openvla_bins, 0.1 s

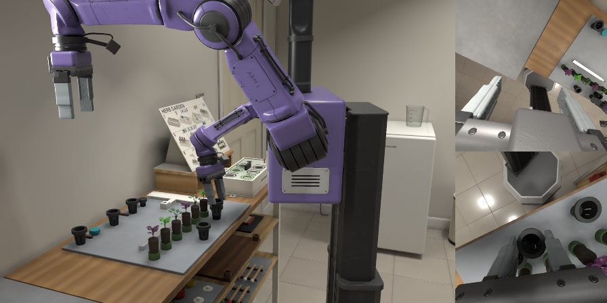R -37 162 1447, 21 97 8, -61 19 -77, 44. L -325 -91 917, 1 97 24, 7 -24 97, 94. Base. Camera 613, -1 -97 -24

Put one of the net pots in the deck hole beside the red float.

134 119 147 128 128 128 109 128 128 128 128 128 128 255 128 128 128
